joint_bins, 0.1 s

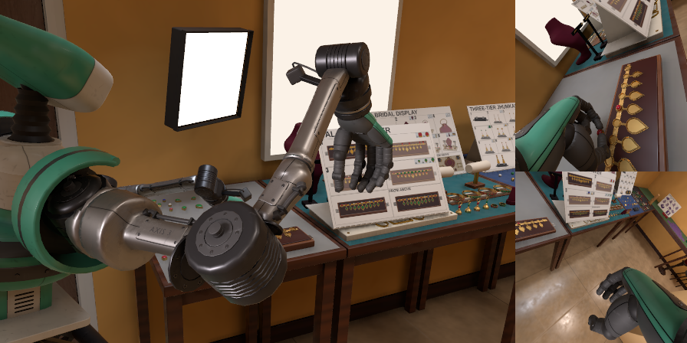R joints 126 85 -78 100 -88 102 -166, 419 -442 338, -19 0 -98, 98 0 -19, 36, tips 15 21 124, 21 72 125, 4 72 125, -12 73 122, -27 75 109. L joints 61 14 -62 95 12 -99 75, 558 8 39, 7 2 -100, -95 -32 -7, 2, tips 17 -34 106, 18 -56 108, 6 -45 63, -10 -42 56, -22 -42 51. Torso joints 220. Base. Camera -219 -862 600, 67 67 -31, 71 -70 2

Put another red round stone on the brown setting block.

128 128 128 128 128 128 128 96 128 128 128 128 128 128 128 128 128 128 128 128 128 128 128 128 127 127 129 127 127 129 0 128 128 128 128 128 128 128 128 128 128 128 128 128 128 128 128 128 128 128
